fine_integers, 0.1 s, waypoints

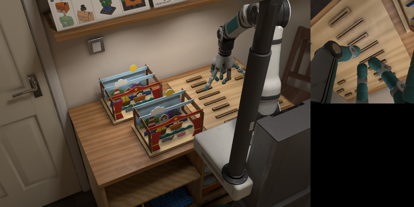R 449 -117 260, 0 0 -100, 100 1 0, 20, tips 0 -18 146, 113 -37 129, 11 14 147, -10 14 147, -113 -37 129. Base. Camera -553 693 1213, 69 -31 -66, -44 -90 -3
44886,-11674,26001,22114,22314,-16,1971,0,-1799,14639,11275,-3677,12924,1073,1447,14686,-1037,1417,14658,-11261,-3674,12919,0,0,0

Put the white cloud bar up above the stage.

done
